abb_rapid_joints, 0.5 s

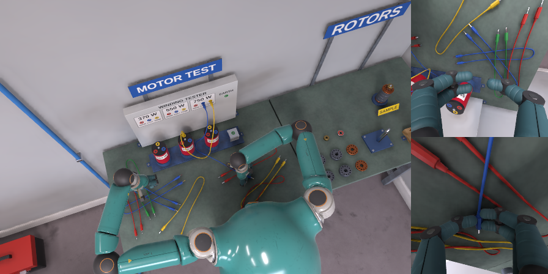R joints 103 41 -81 119 85 -95 138, 355 -72 8, -5 -22 -97, 80 -59 9, 4, tips 0 -12 129, 12 9 130, -12 10 131. L joints 124 117 -91 119 -66 81 119, 398 385 193, 10 -19 -98, -1 98 -19, 22, tips 0 20 129, 12 -19 130, -12 -19 130. Torso joints 394. Base. Camera -92 202 1548, 42 -9 -90, -30 -95 -5
T_ROB_R: MoveAbsJ [102.7,41.1,-81.5,119.2,85.2,-95.2,138.1], vmax, fine, tool0;
T_ROB_R: g_MoveTo 4.4;
T_ROB_R: Set_thumb [0.0,-12.2,129.3];
T_ROB_R: Set_index [11.5,8.7,129.6];
T_ROB_R: Set_middle [-11.5,9.8,130.8];
T_ROB_L: MoveAbsJ [124.5,116.9,-90.7,119.4,-66.1,81.3,119.4], vmax, fine, tool0;
T_ROB_L: g_MoveTo 22.2;
T_ROB_L: Set_thumb [0.0,20.3,129.4];
T_ROB_L: Set_index [11.5,-18.9,130.3];
T_ROB_L: Set_middle [-11.5,-19.2,130.4];
Set_torso [394.3];
Set_base [0.0,0.0,0.0];

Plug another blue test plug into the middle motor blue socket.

T_ROB_R: MoveAbsJ [105.6,44.5,-74.9,121.0,85.6,-92.7,135.7], vmax, fine, tool0;
T_ROB_R: g_MoveTo 0.0;
T_ROB_R: Set_thumb [0.0,-1.3,123.2];
T_ROB_R: Set_index [11.5,1.7,125.6];
T_ROB_R: Set_middle [-11.5,-1.2,125.8];
T_ROB_L: g_MoveTo 22.5;
T_ROB_L: Set_thumb [0.0,21.0,129.4];
T_ROB_L: Set_index [11.5,-19.8,130.2];
T_ROB_L: Set_middle [-11.5,-19.5,130.3];
Set_base [-0.1,0.0,0.0];
